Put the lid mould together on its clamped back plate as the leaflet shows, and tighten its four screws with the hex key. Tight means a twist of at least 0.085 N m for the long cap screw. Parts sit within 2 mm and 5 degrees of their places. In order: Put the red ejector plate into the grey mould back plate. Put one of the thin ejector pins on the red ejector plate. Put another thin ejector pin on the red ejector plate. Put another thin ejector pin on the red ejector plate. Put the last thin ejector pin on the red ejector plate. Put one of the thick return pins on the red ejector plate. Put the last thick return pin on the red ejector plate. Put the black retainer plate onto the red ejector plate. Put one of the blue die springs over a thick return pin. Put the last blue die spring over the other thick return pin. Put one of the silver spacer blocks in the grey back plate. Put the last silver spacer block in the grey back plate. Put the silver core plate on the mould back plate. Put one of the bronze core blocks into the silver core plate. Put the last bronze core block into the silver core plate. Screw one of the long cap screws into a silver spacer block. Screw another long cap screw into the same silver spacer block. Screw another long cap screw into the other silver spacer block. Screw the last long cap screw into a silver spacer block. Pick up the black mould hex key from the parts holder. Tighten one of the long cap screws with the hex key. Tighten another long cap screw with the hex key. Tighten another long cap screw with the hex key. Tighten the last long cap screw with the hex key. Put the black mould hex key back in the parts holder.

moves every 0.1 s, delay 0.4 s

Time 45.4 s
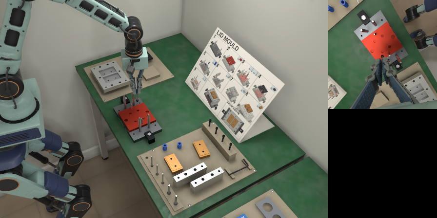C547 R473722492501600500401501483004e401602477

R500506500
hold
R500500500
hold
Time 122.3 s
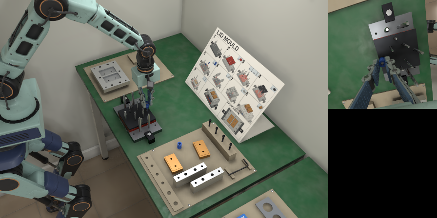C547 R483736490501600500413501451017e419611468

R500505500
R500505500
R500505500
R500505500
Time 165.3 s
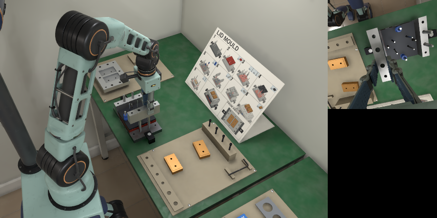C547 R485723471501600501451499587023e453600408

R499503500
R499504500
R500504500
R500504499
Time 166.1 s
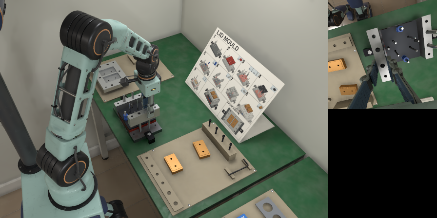C547 R485728471501600501451499587023e455601410

R499503500
R499504500
R500504499
R500504499
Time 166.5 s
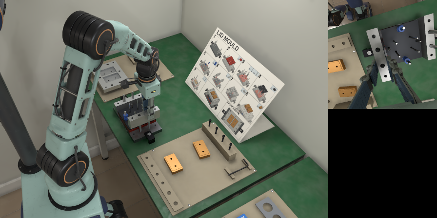C547 R485730471501600501451499587023e456602411

R499504499
R499505500
R499505500
R499504499
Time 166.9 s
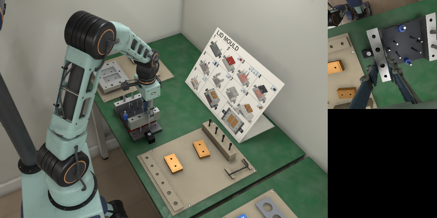C547 R485732471501600501451499587023e457602412

R499504499
R499504499
R499505499
R499505500
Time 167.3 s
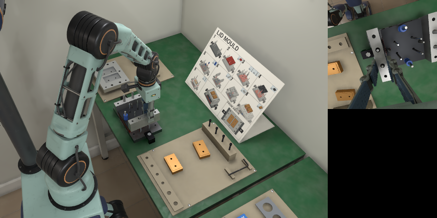C547 R485735471501600501451499587023e458603413

R499505500
R499504499499500500500
R499504499
R499504499
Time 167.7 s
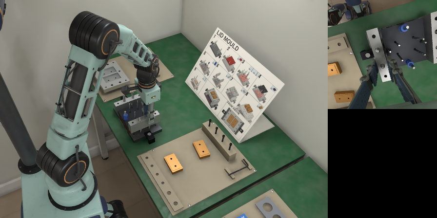C547 R485737471501600501451499587023e458604414

R499505499
R499505499
R499505499
R499505499
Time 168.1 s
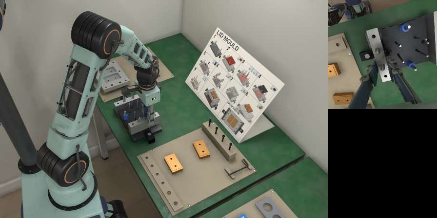C547 R485739471501600501451500587023e459605416

R499505499
R499504499
R499504499
R499505499
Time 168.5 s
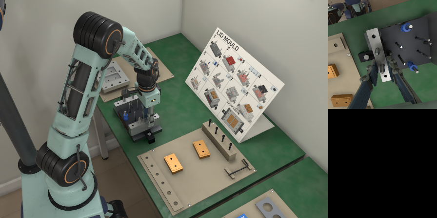C547 R485742471501600501451500587023e460606417

R499506499
R500499500
hold
hold
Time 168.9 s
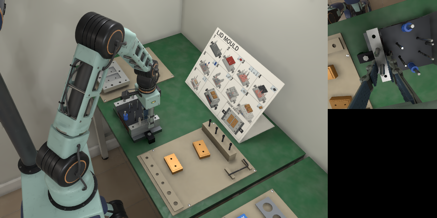C547 R485743471501600501451500587024e461607419

hold
hold
hold
R499500499500500500510
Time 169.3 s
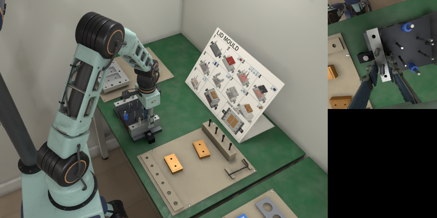C547 R485743471501600501451500587023e461607419

hold
hold
hold
hold
R500496500
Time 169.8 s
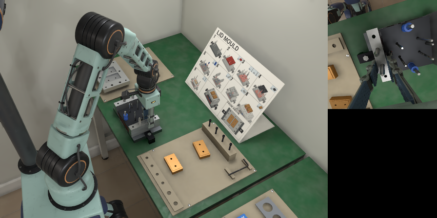C547 R485743471501600501451500587026e461607419

R500490500
R500479500
R500471500
R500470500
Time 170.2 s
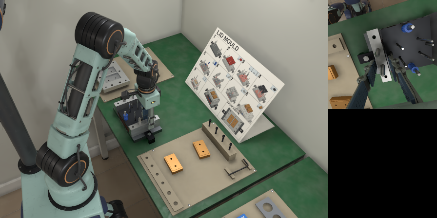C547 R485743471501600501451500587034e461607418

R500475500
R500482501
R500488501
R500495500
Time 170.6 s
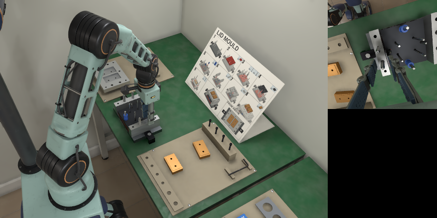C547 R485735471501600501451500587034e457603414

hold
hold
R497500505500500500540
R493500511500499500540
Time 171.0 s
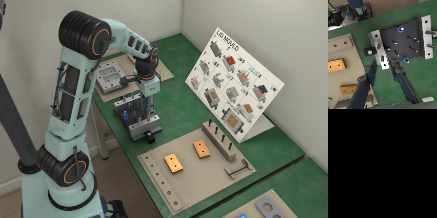C547 R485726471501600501451500587034e454601410

R487500521500495500540
R482501530500490500540
R477501538500482500540
R473500543500475500540
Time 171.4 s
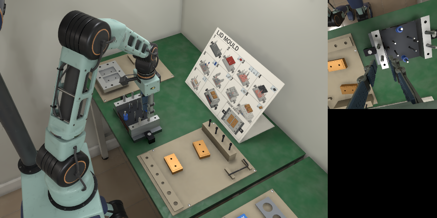C547 R484726472501600501451500587035e454601410

R472500545500472500540
R471501546500471501540
R471501545500472501500
R471501545501472500500
